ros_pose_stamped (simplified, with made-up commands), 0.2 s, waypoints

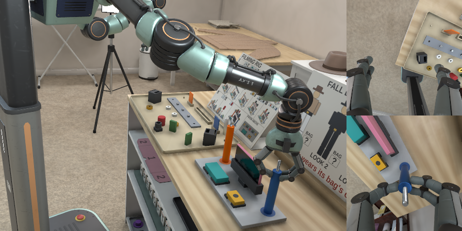R 338 -745 130, 0 0 -100, 69 -72 0, 16, tips 0 -17 129, 12 18 131, -12 15 131. L 567 183 218, 0 0 -100, 0 -100 0, 126, tips 0 75 145, 12 -74 147, -12 -74 147. Base. Camera -386 -1187 643, 57 71 -41, 80 -60 8
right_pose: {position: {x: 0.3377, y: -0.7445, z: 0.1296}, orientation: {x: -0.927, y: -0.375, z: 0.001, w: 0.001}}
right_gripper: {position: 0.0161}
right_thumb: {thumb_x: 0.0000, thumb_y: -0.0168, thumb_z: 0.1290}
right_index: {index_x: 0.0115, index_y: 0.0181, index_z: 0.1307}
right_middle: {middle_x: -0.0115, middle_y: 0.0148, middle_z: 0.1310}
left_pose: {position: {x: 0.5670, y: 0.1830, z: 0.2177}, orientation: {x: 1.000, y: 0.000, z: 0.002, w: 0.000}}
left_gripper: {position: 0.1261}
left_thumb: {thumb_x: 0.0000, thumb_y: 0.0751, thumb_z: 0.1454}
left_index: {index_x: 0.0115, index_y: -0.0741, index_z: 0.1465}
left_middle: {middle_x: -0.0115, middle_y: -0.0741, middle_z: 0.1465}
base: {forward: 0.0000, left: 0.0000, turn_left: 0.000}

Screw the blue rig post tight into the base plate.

right_pose: {position: {x: 0.3366, y: -0.7441, z: 0.1298}, orientation: {x: -0.989, y: -0.148, z: 0.002, w: 0.002}}
right_gripper: {position: 0.0015}
right_thumb: {thumb_x: 0.0000, thumb_y: 0.0027, thumb_z: 0.1156}
right_index: {index_x: 0.0115, index_y: -0.0010, index_z: 0.1203}
right_middle: {middle_x: -0.0115, middle_y: -0.0033, middle_z: 0.1196}
left_pose: {position: {x: 0.5669, y: 0.1828, z: 0.2178}, orientation: {x: 1.000, y: 0.000, z: 0.002, w: 0.000}}
base: {forward: 0.0000, left: 0.0001, turn_left: 0.000}
